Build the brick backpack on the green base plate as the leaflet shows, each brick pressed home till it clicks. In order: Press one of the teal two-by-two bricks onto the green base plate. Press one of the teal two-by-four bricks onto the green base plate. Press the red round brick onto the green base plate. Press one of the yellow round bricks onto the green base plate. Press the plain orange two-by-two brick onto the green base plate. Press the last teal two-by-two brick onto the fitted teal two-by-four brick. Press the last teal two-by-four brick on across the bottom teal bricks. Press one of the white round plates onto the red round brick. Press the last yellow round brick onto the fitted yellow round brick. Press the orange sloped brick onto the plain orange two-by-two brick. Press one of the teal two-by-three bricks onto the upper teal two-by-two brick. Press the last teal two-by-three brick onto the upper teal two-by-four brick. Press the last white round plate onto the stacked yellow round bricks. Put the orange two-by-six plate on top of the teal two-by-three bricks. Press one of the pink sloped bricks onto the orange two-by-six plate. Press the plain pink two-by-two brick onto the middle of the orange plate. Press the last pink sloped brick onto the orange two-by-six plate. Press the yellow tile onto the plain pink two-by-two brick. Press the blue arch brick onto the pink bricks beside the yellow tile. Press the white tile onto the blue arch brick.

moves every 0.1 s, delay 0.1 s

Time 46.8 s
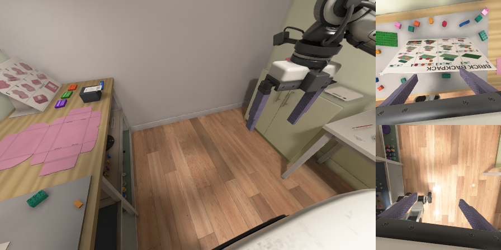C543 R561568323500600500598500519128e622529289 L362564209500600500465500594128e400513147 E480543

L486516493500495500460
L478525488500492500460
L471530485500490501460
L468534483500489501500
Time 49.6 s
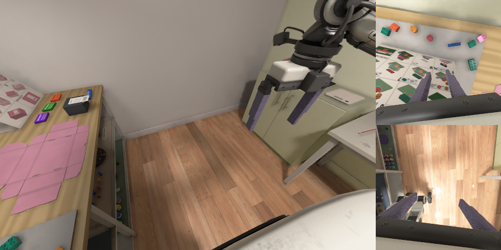C543 R561568323500600500598500519128e622529290 L335594195500600500436499577044e394518149 E480543

L500500500 B564500507
B561500506
B556501506
B549501505
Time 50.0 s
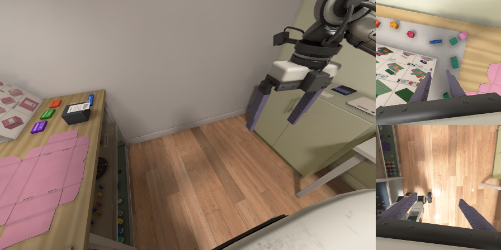C544 R561568323500600500598500519128e623529289 L335594195500600500436500577044e394518149 E480543

B540500504
B530500503
B520500502
B509500501
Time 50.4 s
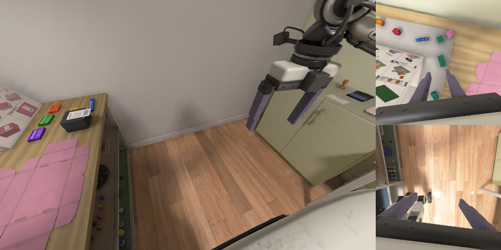C544 R561568323500600500598500519128e623529289 L335594195500600500436500577044e394518149 E480543

hold
hold
L495506496499498501500 B501500500
L488515494498496501500
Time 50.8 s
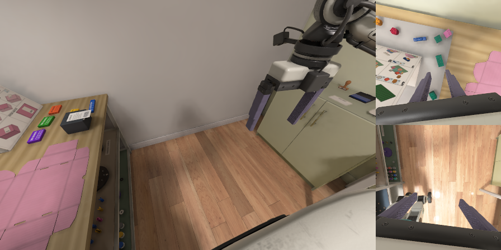C543 R561568323500600500598500519128e622529290 L335594195500600500436500577044e394518149 E480543

L481524490497494501500
L476529485496492503500
L473532483496491504500
L472534483496490504500
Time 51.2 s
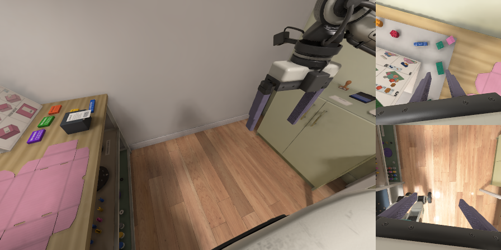C543 R561568323500600500598500519128e623529289 L327603190498600496430501571044e390520153 E480543

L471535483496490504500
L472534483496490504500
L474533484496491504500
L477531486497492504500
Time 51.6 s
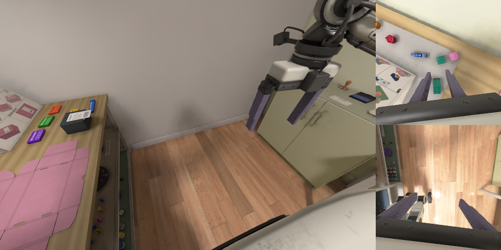C543 R561568323500600500598500519128e623529289 L315619183494599489420502559044e383526160 E480543

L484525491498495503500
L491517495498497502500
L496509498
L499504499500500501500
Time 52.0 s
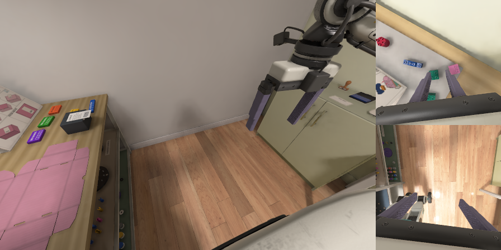C543 R561568323500600500598500519128e623529289 L308630178491598485415501552044e378531167 E480543

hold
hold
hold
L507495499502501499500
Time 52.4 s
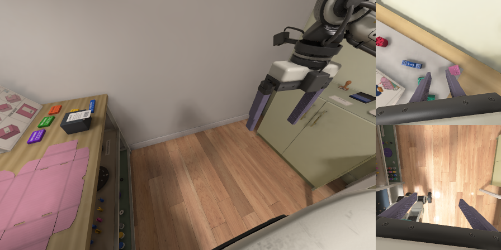C543 R561568323500600500598500519128e622529289 L307631178491598485415500552044e378531167 E480543

L515491497504502497500
L526493495507503495500
L533500495509504494500
L528506496508503495500
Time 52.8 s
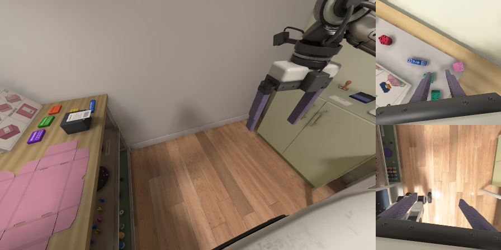C543 R561568323500600500598500519128e622529289 L314628177494599491416500555044e381528161 E480543

L518509498506502496500
L509507499
hold
L501500500
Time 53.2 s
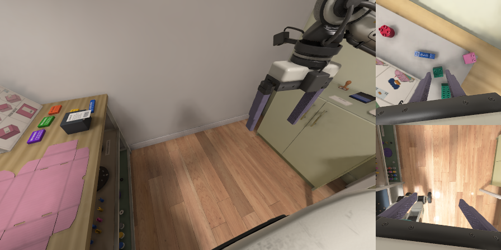C543 R561568323500600500598500519128e622529289 L323631176499600500418500557044e385526156 E480543

hold
hold
L500509500500501500500
L499517501
L499517501
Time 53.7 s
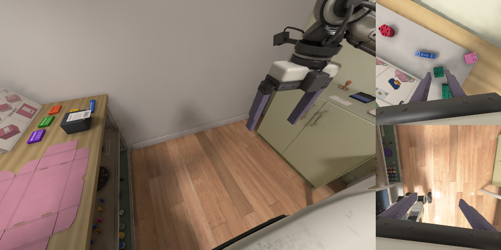C543 R561568323500600500598500519128e622529289 L323633176500600500418500558044e385527157 E480543

L500513500
L500507500
hold
hold
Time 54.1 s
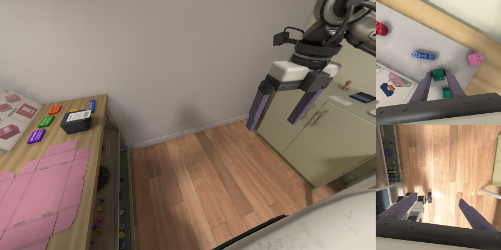C543 R561568323500600500598500519128e622529289 L323639176500600500419500558044e383529159 E480543

L500500500500501500460
L500500500500500500460
L500500500500500500460
hold
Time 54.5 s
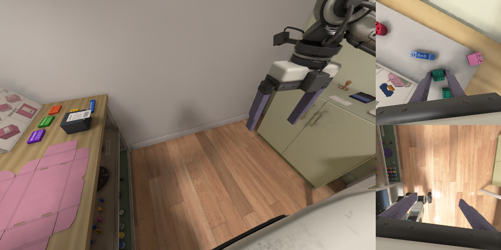C543 R561568323500600500598500519128e622529289 L323639176500600500419500558034e383529159 E480543

L500500500500500500490
L500500500500500500490
L500500500500500500490
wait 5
L500490500
L501479498500499500500
L505471487500495500500
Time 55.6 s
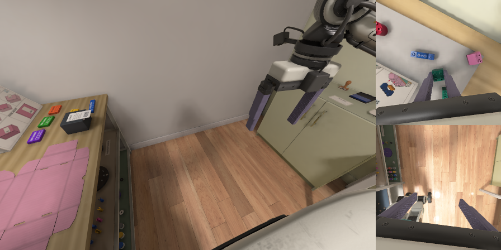C543 R561568323500600500598500519128e623529289 L323637176499600500419500559031e384529158 E480543

L509470476500491499500
L513478464500487499500
L516488457500484500500
L517493456501483500500
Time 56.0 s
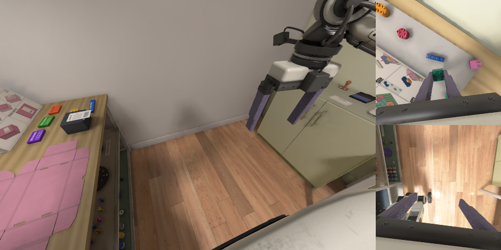C543 R561568323500600500598500519128e622529289 L326625166500600499412500548031e391522151 E480543

L516496459501485500500
L512501469500489499500
L508506480499493499500
L503506490
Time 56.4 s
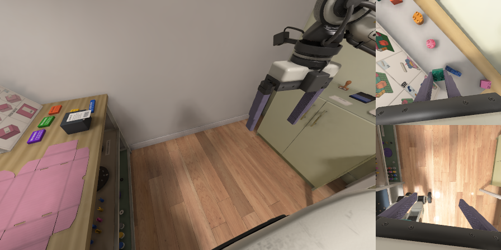C543 R561568323500600500598500519128e622529290 L333624149500600501404500527031e399520145 E480543

L501502497499499500500
hold
hold
B499500500
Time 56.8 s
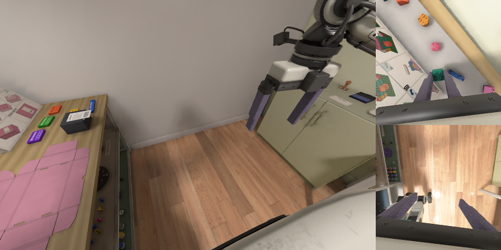C543 R561568323500600500598500519128e622529289 L334625146500600499403500524031e399520144 E480543

B495500500
B486500500
L500500499501500500500 B476500500
B467500500
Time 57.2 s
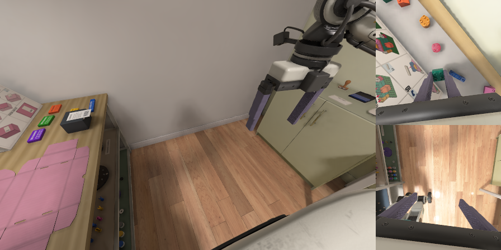C544 R561568323500600500598500519128e623529289 L334625146500600499403501524031e399520144 E480543

B459500500
B451500500
B445500500
B440500501
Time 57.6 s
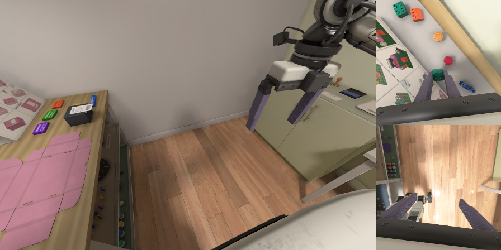C544 R561568323500600500598500519128e623529289 L334625146500600500403500524031e399520144 E480543

L500500500 B436500501
B434500500
B433500500
B433500500
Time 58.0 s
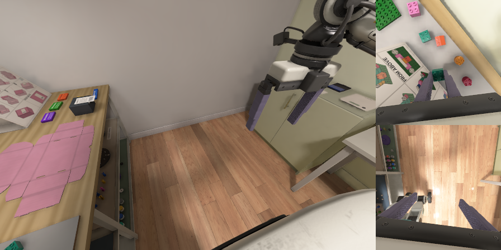C543 R561568323500600500598500519128e622529289 L334625146500600500403500524031e399521144 E480543

B435500500
B439500500
B444500501
B450500501
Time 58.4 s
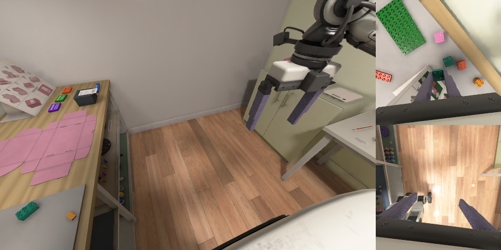C543 R561568323500600500598500519128e622529290 L334625147500600500403500524031e399521145 E480543

B457500500
B464500500
B473500500
B483500500
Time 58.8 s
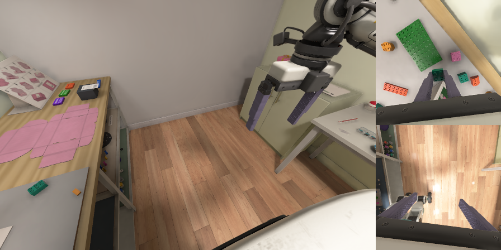C543 R561568323500600500598500519128e622529290 L334625147500600500403500524031e399521145 E480543

B493500500
hold
hold
hold
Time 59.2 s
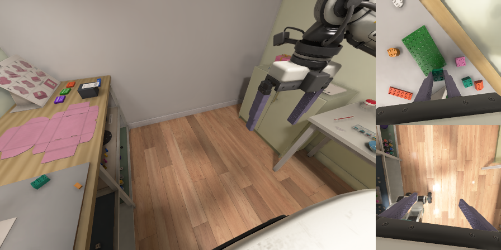C543 R561568323500600500598500519128e622529289 L334625146500600500403500524031e399521144 E480543

hold
hold
hold
L502496494500498500500
